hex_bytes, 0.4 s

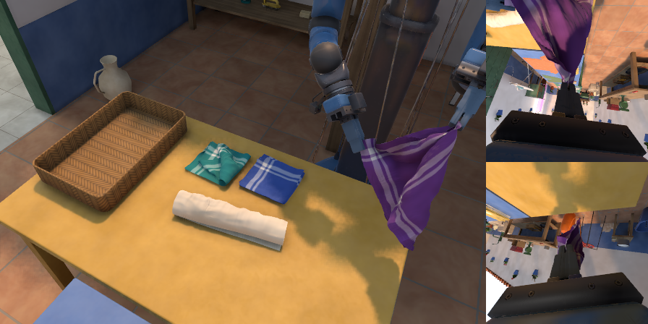R 280 581 609, 33 57 -75, 71 37 60, 2. L 395 416 504, -50 64 -58, 77 2 -64, 2. Base. Camera 810, 1 72 69, 100 -2 0

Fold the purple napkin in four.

81F7B16F48378F9725FFF8B18297E786485E46BFC5800800800
